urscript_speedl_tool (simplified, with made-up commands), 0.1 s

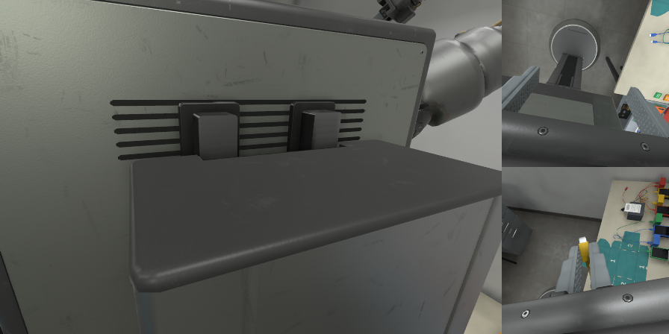R 295 -121 760, -57 65 51, 66 -1 75, 11. L -61 14 488, 0 100 0, 91 0 41, 110. Base. Camera 653, 1 32 95, 100 -3 0

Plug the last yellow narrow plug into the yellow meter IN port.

right: speedl(in_tool([-0.104, -0.082, 0.130, -0.30, -0.55, 0.30]), a=5)
right: rq_move(255)
left: speedl(in_tool([0.000, 0.000, 0.000, 0.00, 0.00, 0.00]), a=5)
left: rq_move(0)
set_base([0.000, 0.000, 0.00])
